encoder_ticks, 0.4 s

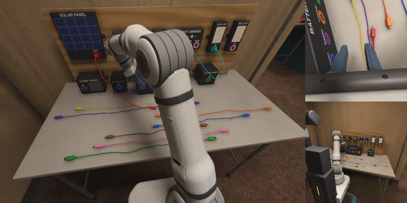R joints -23 26 84 -25 87 129, 568 110 141, -8 -50 -86, -98 19 -1, 31. Torso joints 274. Base. Head -8 44. Camera 5 139 550, 71 -10 -70, -14 -99 0
1789,2346,3006,1760,3040,3515,31,274,0,0,2048,1956,2549

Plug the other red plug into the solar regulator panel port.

1820,2351,3032,1793,3049,3590,31,274,0,0,2048,1956,2549
